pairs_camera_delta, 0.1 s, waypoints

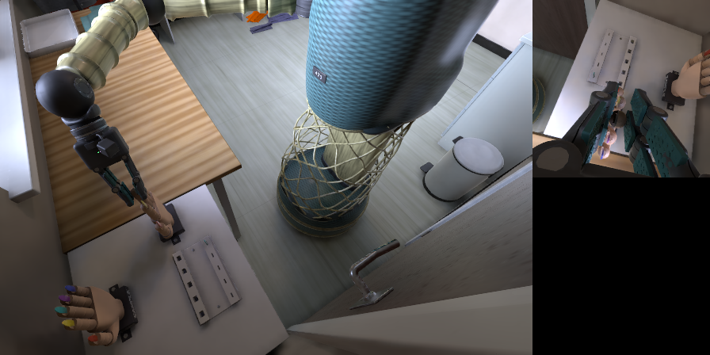R -306 35 582, 30 83 47, -85 46 -27, 19. Base. Camera 759, -2 -52 -86

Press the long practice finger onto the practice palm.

position x=+0 y=+0 z=+0 grip=-19 | base forward=-1 left=+0 turn_left=+0.0
